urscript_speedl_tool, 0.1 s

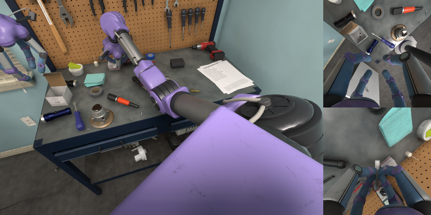R -255 514 798, -19 91 36, -23 -40 89, 9, tips 0 -14 176, 15 3 177, 3 14 176, -15 -4 176. L -471 334 463, 0 100 0, 96 0 27, 54, tips 0 37 179, 36 0 179, 0 -36 179, -37 0 179. Camera 1526, 0 76 65, 100 0 0

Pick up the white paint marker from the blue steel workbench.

speedl(in_tool([0.039, -0.010, -0.075, -0.22, 0.04, -0.69]), a=5) # right
rq_move(255) # right
set_thumb([0.000, 0.000, 0.000]) # right
set_index([-0.015, 0.001, -0.015]) # right
set_middle([-0.003, -0.013, -0.011]) # right
set_ring([0.008, 0.003, -0.011]) # right
speedl(in_tool([0.000, 0.000, 0.000, 0.00, 0.00, 0.00]), a=5) # left
rq_move(185) # left
set_thumb([0.000, 0.000, 0.000]) # left
set_index([0.000, 0.000, 0.000]) # left
set_middle([0.000, 0.000, 0.000]) # left
set_ring([0.000, 0.000, 0.000]) # left
